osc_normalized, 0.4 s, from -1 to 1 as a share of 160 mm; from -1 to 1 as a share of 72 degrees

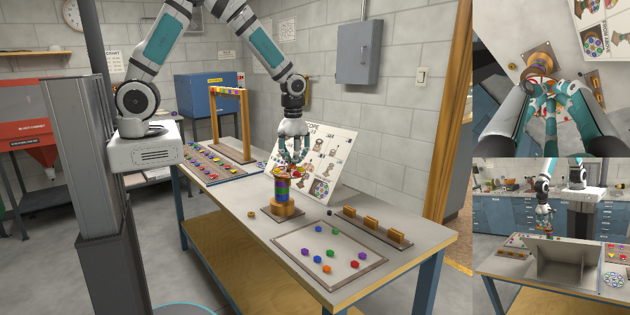R 539 -45 203, 0 0 -100, 42 -91 0, 16, tips 0 -16 147, 15 -5 146, 9 13 147, -10 13 147, -14 -4 147. Base. Camera 121 -896 535, 23 92 -32, 96 -26 -6

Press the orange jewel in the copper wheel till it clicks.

[-0.003, 0.000, -0.024, 0.000, 0.000, 0.000, 0.92, 0.000, 0.011, -0.004, -0.006, 0.002, -0.002, -0.007, -0.007, -0.002, 0.010, -0.009, -0.003, 0.009, -0.001, -0.002, 0.000, 0.000, 0.000]
